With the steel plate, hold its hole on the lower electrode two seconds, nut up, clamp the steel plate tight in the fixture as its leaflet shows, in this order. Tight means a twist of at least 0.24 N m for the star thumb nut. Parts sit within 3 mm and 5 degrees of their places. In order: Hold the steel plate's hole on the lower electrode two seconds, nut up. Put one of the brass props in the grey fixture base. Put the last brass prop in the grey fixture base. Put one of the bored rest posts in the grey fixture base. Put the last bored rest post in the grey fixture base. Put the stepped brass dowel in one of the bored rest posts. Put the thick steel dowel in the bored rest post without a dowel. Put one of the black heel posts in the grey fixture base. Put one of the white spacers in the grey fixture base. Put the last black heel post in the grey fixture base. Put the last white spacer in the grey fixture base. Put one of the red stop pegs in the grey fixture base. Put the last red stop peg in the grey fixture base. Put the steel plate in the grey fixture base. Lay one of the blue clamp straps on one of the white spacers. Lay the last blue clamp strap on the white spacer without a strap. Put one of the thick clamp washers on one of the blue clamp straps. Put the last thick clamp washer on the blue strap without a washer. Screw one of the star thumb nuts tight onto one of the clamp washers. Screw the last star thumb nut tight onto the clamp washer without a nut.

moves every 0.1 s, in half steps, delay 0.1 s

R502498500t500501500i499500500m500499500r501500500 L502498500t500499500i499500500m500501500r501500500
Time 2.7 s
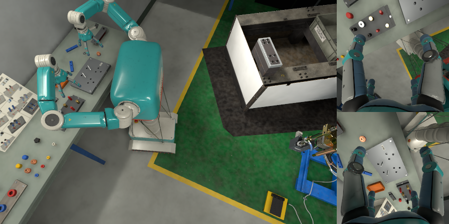C567 R370750477499600500493500400126t500427623i572500623m500572623r428500623e396723539 L349745398500600500507500600126t500573623i573500623m500427623r427500623e363715331

R499496514500498500500t500509500i491500500m500491500r509500500e514492511 L503496486500496500500t500491500i491500500m500509500r509500500e506494485
R493496537500496500500t500512500i488500500m500488500r512500500e537478525 L507496463500492500500t500488500i488500500m500512500r512500500e515480460
R486496567500494500500t500511500i489500500m500489500r511500500e557474538 L511496435500486500500t500489500i489500500m500511500r511500500e530470431
R481496592500492500500t500508499i490500499m500490499r510500499e566488544 L513496409500480500500t500493500i498500500m500502500r502500500e542474409
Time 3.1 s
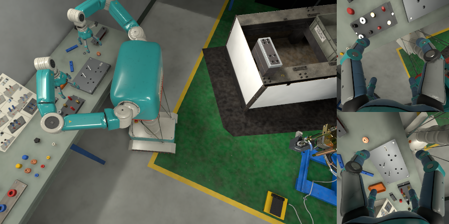C567 R368750485500600500495500400109t500439624i561500624m500561624r439500624e403719544 L350745390500600499501501600109t500561623i561500623m500439623r439500623e367711323

R474496611500490500500t500506500i490500500m500490500r510500500e566502544 L516496389500476500500t500493502i486500502m500514502r514500502e549490396
R471496623500488500500t500505500i496500500m500496500r504500500e561506537 L516496378500474500500t500503500i497500500m500503500r503500500e558504392
R470496627500488500500t500505500i495500500m500495500r505500500e557506530 L516496372500474500500t500502499i498500499m500502499r502500499e568508395
R470498627502488500500t500499501i493500500m500493500r507500500 L516496372500472500500t500500499i502500499e579508401
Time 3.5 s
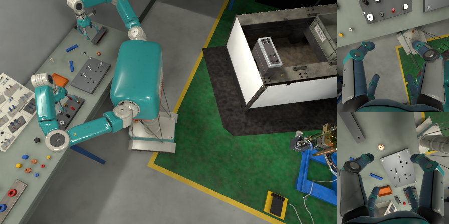C567 R362750511500600499504499400094t500446623i553500623m500553623r447500623e417720553 L353745363499600500482500598102t500560624i556500624m500444624r444500624e380711299

R470496629501488502500t500512500i473500497m500473497r527500497 L515496374500472500500t500494500i492500500m500508500r508500500e584506413
R470496629501488502500t500503500i499500500m500499500r501500500 L515498374500472500500t500480500i471500498m500529498r529500498
R468498628502488500500t500508499i494500500m500494500r506500500 L514520396498474500500t500499500i502500500m500499500r499500500
R468498626502488500500t500497499i513500500m500513500r487500500 L510556432499474498500
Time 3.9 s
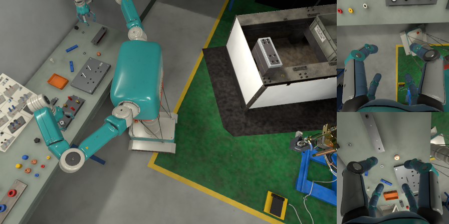C567 R355750540500600500512500401077t500452624i542500623m500542623r458500623e422721555 L356747337499600500461499592074t500547624i541500624m500459624r459500624e399713282

R470508618500486500500 L504588466500472498500i516500499
R473522607502486500500i508500500m500508500r492500500 L501612488500472500500t500504499
R482556568502488500500 L502618499500474500500
R491598529502488500500 L502616500500474500500
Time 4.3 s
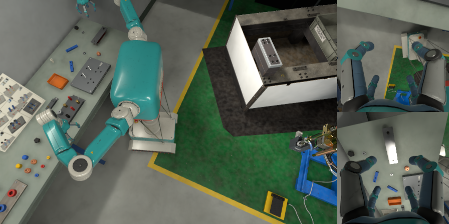C567 R350757562500600499522499402087t500450623i550500623m500550623r450500623e419725554 L357771333500600500443500582099t500556623i556500623m500444624r444500624e403719277

R499622504502488500500e520532513 L501596502500478500500
R502628499500488500500e520536511 L501574502500484500500
R502626499500488502500e512544509 L502546500500490502500
R500620498500488502500
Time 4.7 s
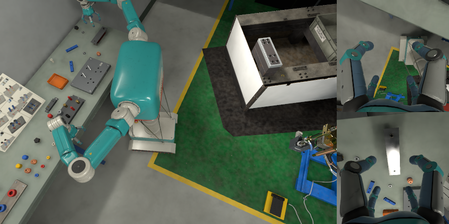C567 R349789563500600500532500405088t500450623i551500623m500551623r449500623e422733557 L357789333500600500433500574099t500556623i557500623m500444623r444500623e401726277

R502602499500490500500 L502498500502498500500
R502578499500494500500
R502546499500496500500 L502496499500500500500
R502516499
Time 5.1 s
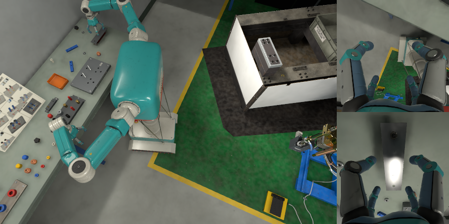C567 R349803563500600500536500407088t500450623i551500623m500551623r449500623e421740557 L357789333500600500432500573099t500556623i557500623m500444623r444500623e401726277

R502500500
hold
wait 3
R502492499 L502494500
hold
